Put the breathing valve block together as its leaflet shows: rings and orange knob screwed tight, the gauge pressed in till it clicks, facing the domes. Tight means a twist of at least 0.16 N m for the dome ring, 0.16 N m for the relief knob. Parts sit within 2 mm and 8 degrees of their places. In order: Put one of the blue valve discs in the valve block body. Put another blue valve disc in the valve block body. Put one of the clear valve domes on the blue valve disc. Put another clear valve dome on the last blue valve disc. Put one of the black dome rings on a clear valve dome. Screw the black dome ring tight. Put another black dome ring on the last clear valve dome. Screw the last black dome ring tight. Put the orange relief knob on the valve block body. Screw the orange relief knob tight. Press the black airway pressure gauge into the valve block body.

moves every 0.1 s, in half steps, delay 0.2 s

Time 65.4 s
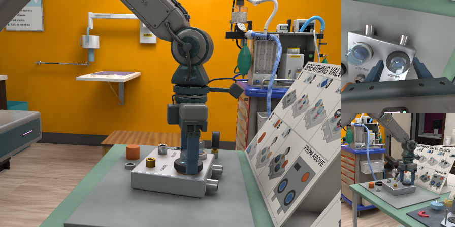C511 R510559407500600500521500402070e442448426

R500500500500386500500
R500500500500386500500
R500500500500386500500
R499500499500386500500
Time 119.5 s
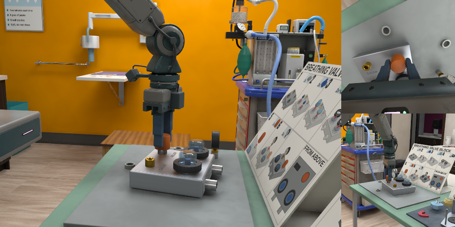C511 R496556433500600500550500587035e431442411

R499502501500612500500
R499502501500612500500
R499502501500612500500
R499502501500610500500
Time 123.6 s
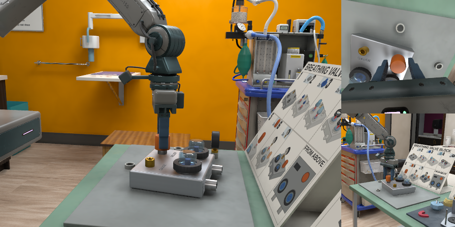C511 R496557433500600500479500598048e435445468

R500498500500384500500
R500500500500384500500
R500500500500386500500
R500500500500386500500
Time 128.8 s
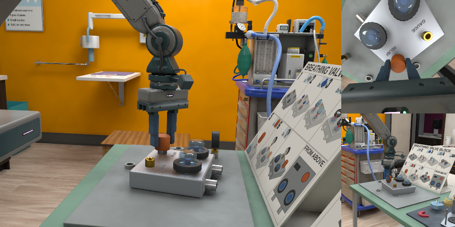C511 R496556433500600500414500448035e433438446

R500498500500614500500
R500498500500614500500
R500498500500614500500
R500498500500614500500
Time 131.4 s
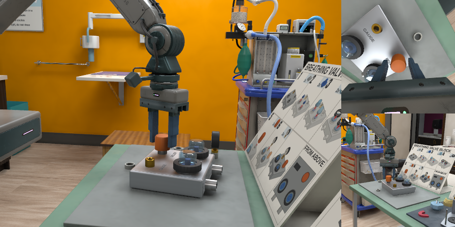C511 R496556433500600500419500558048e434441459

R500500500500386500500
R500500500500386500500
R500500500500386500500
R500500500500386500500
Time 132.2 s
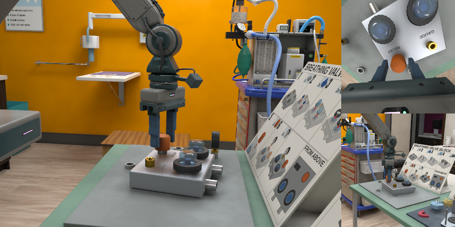C511 R496556433500600500450500413048e433437443

R500500500500386500500
R500500500500386500500
R499498501500386500500
R500500500500386500500
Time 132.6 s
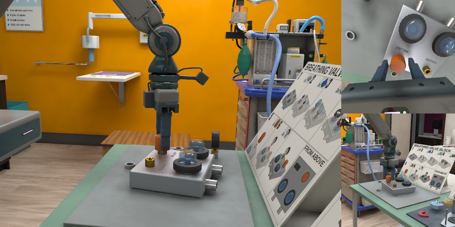C511 R496556433500600500531500405048e432437435

R500500500499386501500
R500500500499386501500
R500500500500386500500
R499500499500386500500
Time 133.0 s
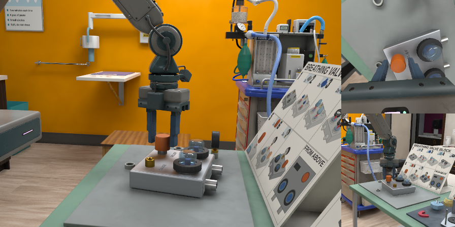C511 R496556433500600500591500459048e432438427

R499500499500386500500
R500500500500386500500
R500500500500386500500
R500500500500390500500
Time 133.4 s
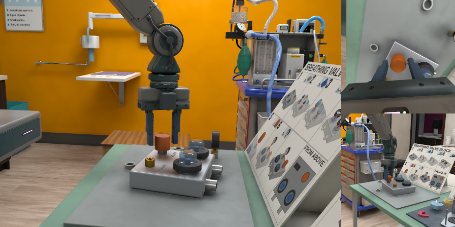C511 R496556433500600500591500540048e431440419

R500500500500406500500
R500500500500430500460
R500500500500460500460
R500500500500482500460
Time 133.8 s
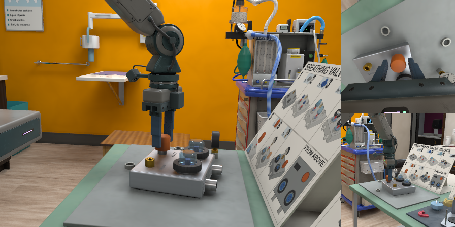C511 R496556434501600500537500593048e431442411

R500500500
hold
hold
R500500500500500500490
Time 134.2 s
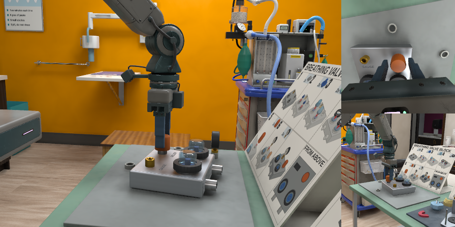C511 R496556433501600500518500598048e431443409

R500500500500500500490
R500500500500500500490
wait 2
R500500500500546500505
R500500500500594500500
R500500500500614500500
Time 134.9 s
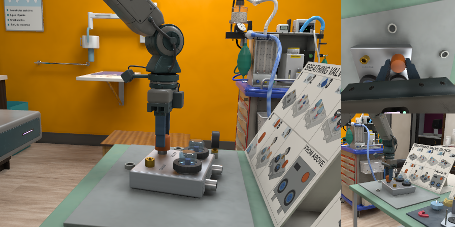C511 R496556433501600500521500598035e431443409

R500500500500614500500
R500500500500614500500
R500500500501614499500
R500500500501614499500
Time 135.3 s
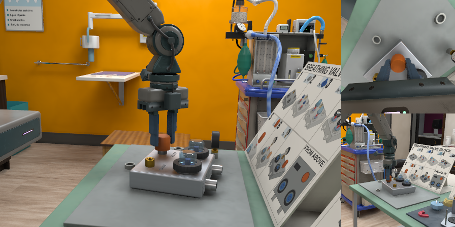C511 R496556433500600500586500551035e431440416

R500500500501614499500
R500500500500614500500
R500500500500614500500
R500500500499616499500
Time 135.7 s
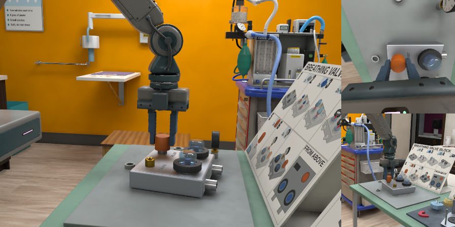C511 R496556433500600500596500471035e432438424

R500500500499616499500
R500500500500614500500
R500500500500614500500
R500500500499614499500
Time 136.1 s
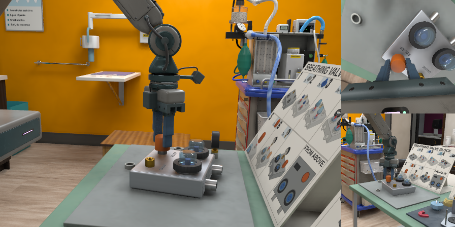C511 R496556433500600500542500409035e432437432

R500500500500614500500
R500500500500614500500
R500500500500614500500
R500500500500614500500
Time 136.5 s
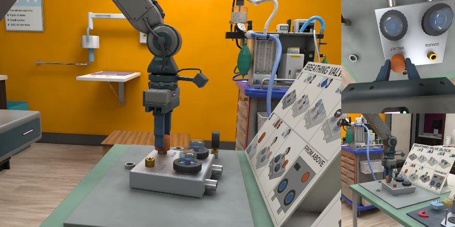C511 R496556433500600500461500408035e432437440

R500500500500614500500e503508547
R500500500500614500500
R500500500500614500500
R500500500500614500500
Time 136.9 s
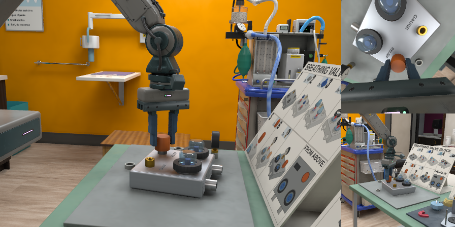C511 R496556433500600500406500467035e433438449

R500500500500616500500
R500500500500616500500
R500500500500614500500
R500500500500614500500
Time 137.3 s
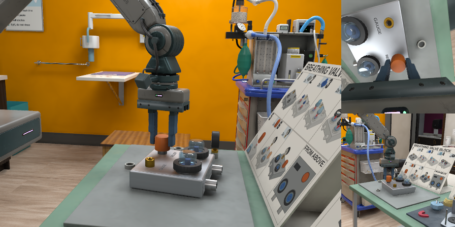C511 R496556433500600500412500548035e434440457

R500500500500614500500
R500500500500614500500
R500500500500610500500
R500500500500594500500
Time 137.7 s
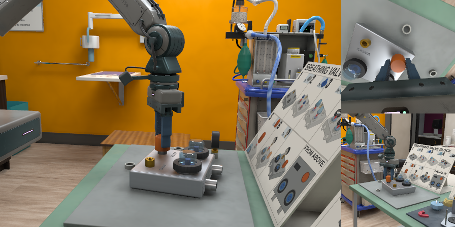C511 R496556433500600500477500597035e434444466

R500500500500572500513
R500500500500542500500
R500500500500518500500
hold
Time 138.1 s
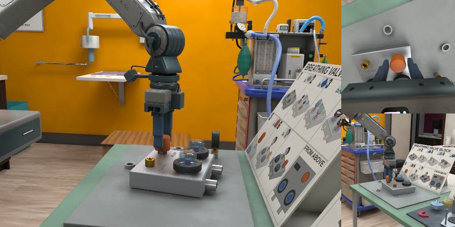C511 R496556433500600500538500593048e435448473

hold
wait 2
R499500499500454500500
R499500499500406500500
R500500497500386500500
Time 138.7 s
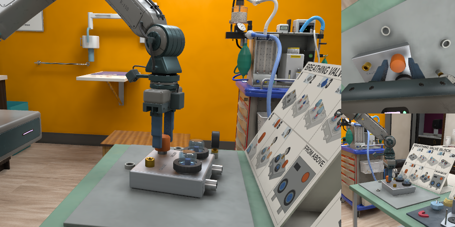C511 R496556433500600500541500591048e435448474

R500500500500386500500
R501498501500386500500
R500498500500386500500
R500498500500386500500
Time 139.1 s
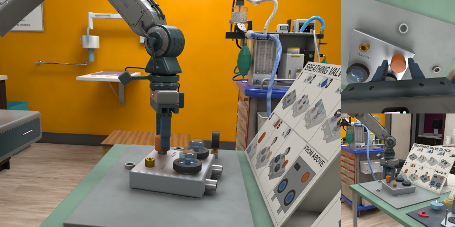C511 R496557433500600500469500595048e435444466

R500500500500386500500
R500500500500386500500
R499500499500386500500
R500500500500386500500
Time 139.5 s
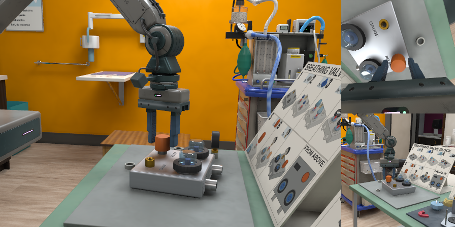C511 R496556433500600500409500541048e434440457

R500500500501384501500
R500500500500384500500
R500500500500386500500
R500498500500386500500
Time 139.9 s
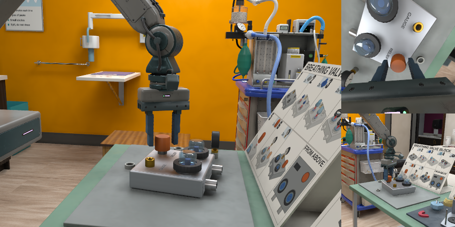C511 R496557433500600500409500459048e433438449

R500500500500386500500
R499500499500386500500
R499500499499386501500
R500500500499386501500
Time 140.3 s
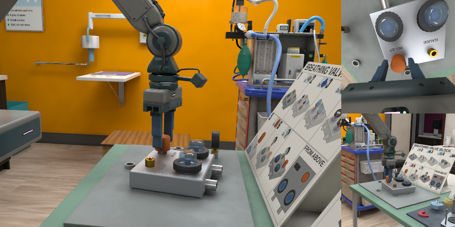C511 R496556433500600500469500405048e432437441

R501500501500386500500
R500500500500386500500
R499500499500386500500
R500500500500386500500
